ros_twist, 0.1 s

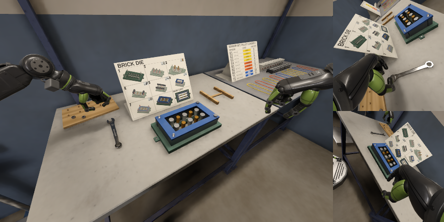R 401 -357 201, 0 0 -100, 50 87 0, 19, tips 15 23 124, 15 71 126, 7 43 74, -10 40 66, -21 40 60. L 515 292 127, -1 -1 -100, -63 77 0, 15, tips 17 -26 106, 17 -68 108, 7 -43 74, -10 -40 66, -21 -39 59. Base. Camera 107 0 438, 78 0 -62, 0 -100 0

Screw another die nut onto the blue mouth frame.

right_twist: {linear: {x: 0.000, y: 0.000, z: 0.000}, angular: {x: 0.00, y: 0.00, z: 0.00}}
right_gripper: {position: 0.019}
right_thumb: {thumb_x: 0.000, thumb_y: 0.000, thumb_z: 0.000}
right_index: {index_x: 0.000, index_y: 0.000, index_z: 0.000}
right_middle: {middle_x: 0.000, middle_y: 0.000, middle_z: 0.000}
right_ring: {ring_x: 0.000, ring_y: 0.000, ring_z: 0.000}
right_little: {little_x: 0.000, little_y: 0.000, little_z: 0.000}
left_twist: {linear: {x: 0.098, y: 0.286, z: -0.002}, angular: {x: 0.01, y: -0.03, z: 0.39}}
left_gripper: {position: 0.015}
left_thumb: {thumb_x: 0.000, thumb_y: 0.000, thumb_z: 0.000}
left_index: {index_x: 0.000, index_y: 0.000, index_z: 0.000}
left_middle: {middle_x: 0.000, middle_y: 0.000, middle_z: 0.000}
left_ring: {ring_x: 0.000, ring_y: 0.000, ring_z: 0.000}
left_little: {little_x: 0.000, little_y: 0.000, little_z: 0.000}
cmd_vel: {linear: {x: 0.000, y: 0.000}, angular: {z: 0.00}}
